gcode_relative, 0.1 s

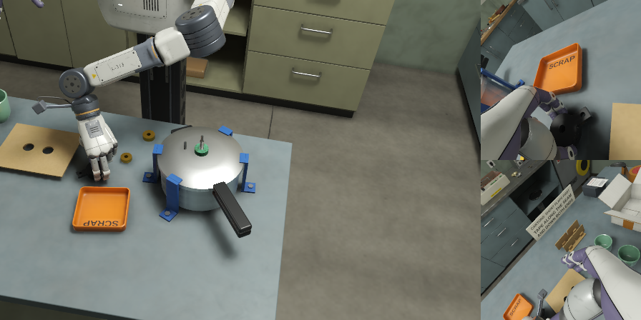R 482 -177 1155, 57 59 -58, 50 -80 -33, 96, tips 15 -12 123, 21 106 124, 4 106 125, -13 107 122, -28 104 102. L 601 14 816, 0 0 -100, -77 -64 0, 44, tips 15 -16 125, 24 -76 125, 6 -75 125, -10 -42 56, -22 -42 51. Camera 1412 413 1777, -69 -3 -72, -14 99 9

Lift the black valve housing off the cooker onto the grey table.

T2 G91 G1 X0.0 Y0.0 Z0.0 A0.0 B0.0 C0.0 S50.2
T2 M100 (thumb) -0.1 2.6 0.1
T2 M100 (index) 0.1 -2.5 0.1
T2 M100 (middle) 0.0 -2.4 0.2
